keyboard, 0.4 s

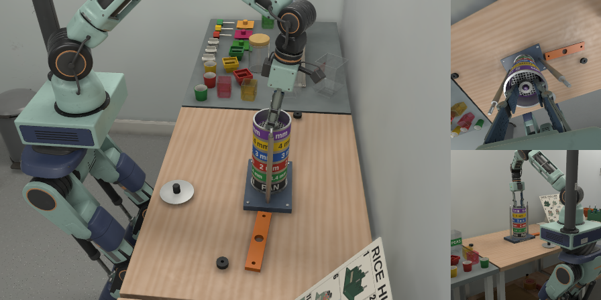R 105 696 963, -14 99 4, -24 0 -97, 39. Base. Camera 934, -1 64 77, 100 2 0

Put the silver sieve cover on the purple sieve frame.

> a1 r19
